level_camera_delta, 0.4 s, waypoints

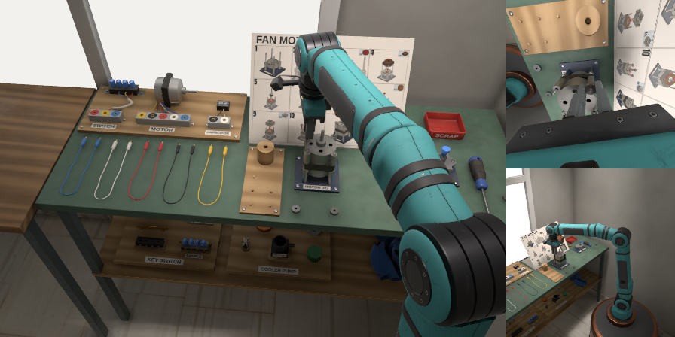R 130 751 795, 0 100 0, -3 0 100, 19. Camera 882, -1 75 67, 100 1 0

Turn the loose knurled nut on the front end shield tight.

R500499500500501500511
